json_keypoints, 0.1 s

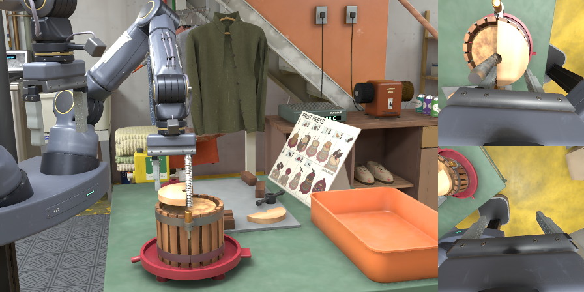R 380 -301 1154, 0 0 -100, 0 -100 0, 110. L 442 11 971, 4 -11 -99, -92 -38 0, 61. Base. Camera 930 -1017 1314, -33 92 -22, 94 34 -2
{"right": {"points": [380.3, -301.0, 1274.0, 380.0, -236.0, 1154.0, 380.1, -366.0, 1154.0]}, "left": {"points": [437.1, 24.2, 1089.9, 404.9, -4.1, 970.8, 479.5, 26.9, 970.7]}, "base": [0.0, 0.0, 0.000]}

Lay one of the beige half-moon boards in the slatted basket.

{"right": {"points": [380.1, -301.0, 1274.0, 379.9, -236.0, 1154.0, 380.0, -366.0, 1154.1]}, "left": {"points": [436.9, 25.4, 1089.3, 406.1, -1.9, 970.2, 477.6, 27.1, 970.0]}, "base": [-0.1, -0.2, 0.000]}
